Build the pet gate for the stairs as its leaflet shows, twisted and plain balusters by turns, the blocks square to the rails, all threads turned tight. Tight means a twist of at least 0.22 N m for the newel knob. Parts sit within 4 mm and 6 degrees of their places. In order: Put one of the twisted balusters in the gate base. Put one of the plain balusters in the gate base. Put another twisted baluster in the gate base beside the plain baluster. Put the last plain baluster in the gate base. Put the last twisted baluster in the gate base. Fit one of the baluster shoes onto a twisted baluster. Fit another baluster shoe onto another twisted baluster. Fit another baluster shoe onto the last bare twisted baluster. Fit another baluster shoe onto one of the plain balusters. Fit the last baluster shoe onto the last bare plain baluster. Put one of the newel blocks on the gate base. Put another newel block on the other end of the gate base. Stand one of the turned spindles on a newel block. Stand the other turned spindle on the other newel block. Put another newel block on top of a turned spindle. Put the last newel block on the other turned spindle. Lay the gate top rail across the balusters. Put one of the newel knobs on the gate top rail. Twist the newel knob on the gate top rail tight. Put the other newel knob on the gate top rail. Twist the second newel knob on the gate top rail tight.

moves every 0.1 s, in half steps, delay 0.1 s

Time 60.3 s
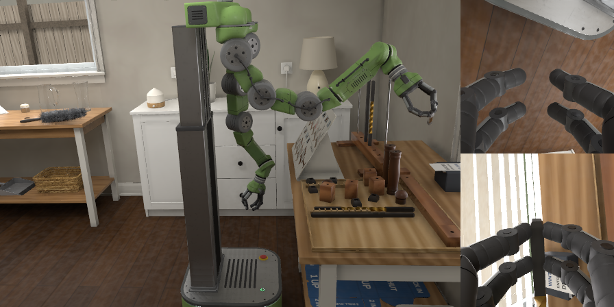C519 R663584588552569450423564509006t518489645i518511646m482512646r482490646e565583618 L513739740464593502409466475020t518518646i518482646m482482646r482518646e504617710

R528436588477478488500
R524440589478478490500
R522442594478478490500t500527484i500460472m500460472r500539472
R516446596476478491500
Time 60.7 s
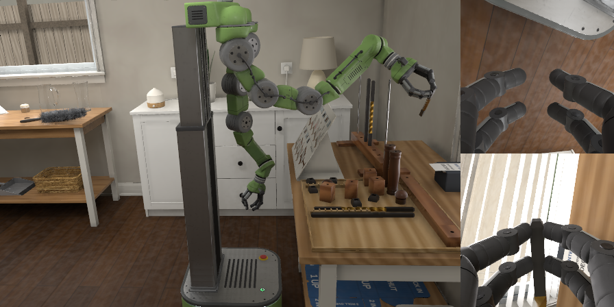C519 R669571607564556448428568485006t518489645i518511646m482512646r482490646e567580628 L513739740464593501409466475020t518518646i518482646m482482646r482518646e504617710

R512450597476478491500
R511452599476478491500
R506458603476478491500
R502464604477478493500
